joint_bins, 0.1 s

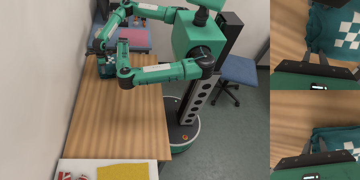R joints 91 22 -108 84 -80 67 47, 629 -54 71, -6 15 -99, 19 -97 -16, 29. L joints 80 4 -96 94 76 -88 102, 498 -94 66, 6 7 -100, 19 -98 -6, 28. Torso joints 627. Base. Camera 499 923 999, -8 -64 -76, -100 6 5

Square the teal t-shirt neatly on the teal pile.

127 131 130 129 130 126 125 43 128 127 128 127 128 128 128 43 128 128 128 128
